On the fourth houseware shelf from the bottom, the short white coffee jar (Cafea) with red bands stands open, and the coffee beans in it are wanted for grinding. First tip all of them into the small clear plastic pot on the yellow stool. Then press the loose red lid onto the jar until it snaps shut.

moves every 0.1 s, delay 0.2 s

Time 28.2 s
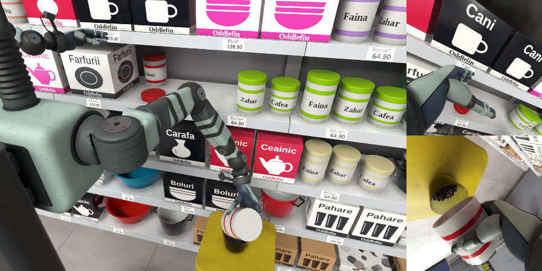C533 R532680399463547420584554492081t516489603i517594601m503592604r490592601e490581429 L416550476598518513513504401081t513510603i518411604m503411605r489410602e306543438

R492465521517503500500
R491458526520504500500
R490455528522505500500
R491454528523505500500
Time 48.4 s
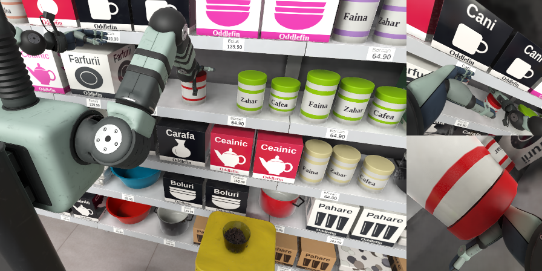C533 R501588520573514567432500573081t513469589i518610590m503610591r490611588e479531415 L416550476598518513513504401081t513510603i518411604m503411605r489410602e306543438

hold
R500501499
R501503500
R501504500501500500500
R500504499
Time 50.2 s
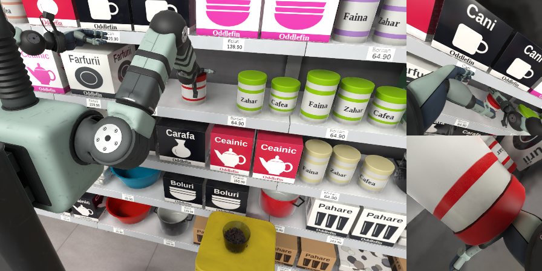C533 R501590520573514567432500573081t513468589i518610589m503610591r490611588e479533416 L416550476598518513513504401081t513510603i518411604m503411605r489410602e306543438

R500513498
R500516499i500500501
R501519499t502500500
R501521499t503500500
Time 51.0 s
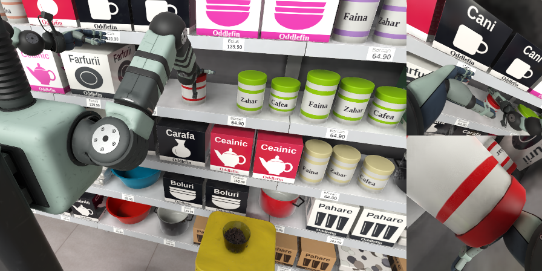C533 R501591520572517567432499573081t510469589i517610590m503610591r490611588e480534417 L415550476598517513513504401081t513510603i518411604m503411605r489410602e307543439

R501517499t506499500i502499500
R501512499
R501505499
R501496499
R498489495502500497500t503500500
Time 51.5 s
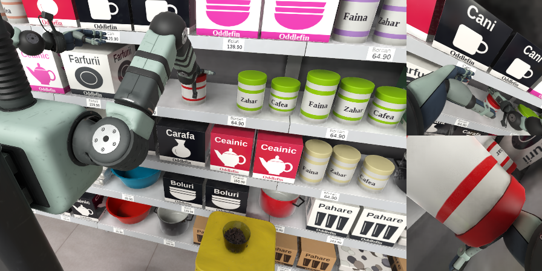C533 R501591520572518567432500573081t513468589i517609590m503610591r490611588e479533417 L415550476598517513513504401081t513510603i518411604m503411605r489410602e306543439

R493484487501500498500
R487484475499500500500t498501500i499501500
R481487464496500502500t496500500e496476476
R477492458494500504500e496475471
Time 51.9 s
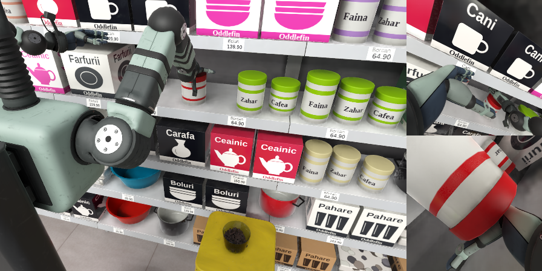C533 R499587517572517567432502573081t517468589i519609590m503610591r490611588e477527411 L416550477598518513513503401081t513510603i518411604m503411605r489410602e306543438

R477495456493500505500
R479497459493500504500t499500500
R480497464493500503500
R485498472495500502500
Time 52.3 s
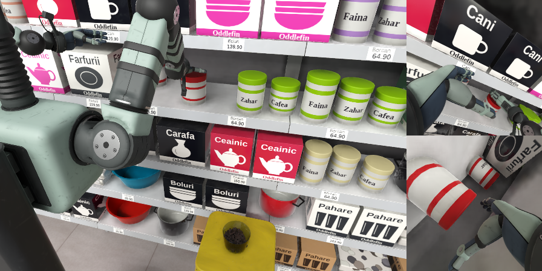C533 R490584500571527565432504573081t513469589i518611590m503610591r490611588e474516398 L415550476598517513513504401081t513510603i518411604m503411605r489410602e306543438

R493498485
R499499495499500501500
hold
hold
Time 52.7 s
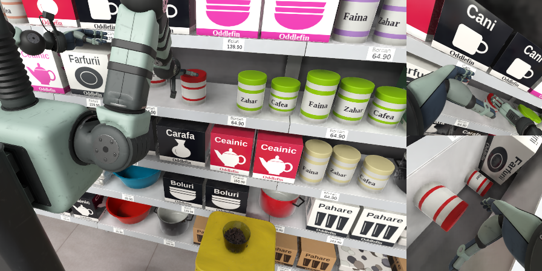C533 R484584490571532563432507573081t513469589i518610590m503610591r490611588e471513393 L415550476598517513513504401081t513510603i518411604m503411605r489410602e306543438

hold
hold
hold
hold
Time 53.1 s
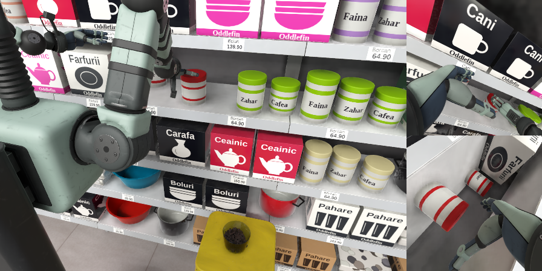C533 R485584491570533563432507573081t513469589i518610590m503610591r490611588e471513392 L416550476598518513513503401081t513510603i518411604m503411605r489410602e306543438

hold
hold
R500500499
hold
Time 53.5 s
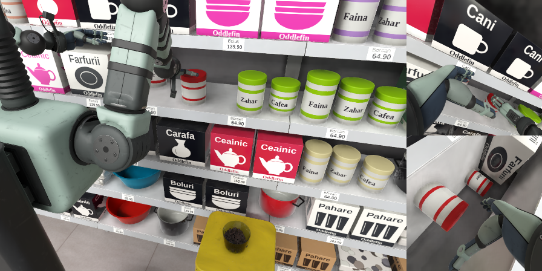C533 R485584491570533563432507573081t513469589i518610590m503610591r490611588e471513392 L415550476598518513513504401081t513510603i518411604m503411605r489410602e306543438

hold
hold
hold
hold
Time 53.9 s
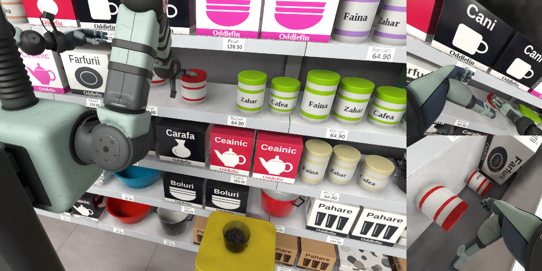C533 R485584491570533563432507573081t513469589i518610590m503610591r490611588e471513393 L415550476598518513513504401081t513510603i518411604m503411605r489410602e306543438

done
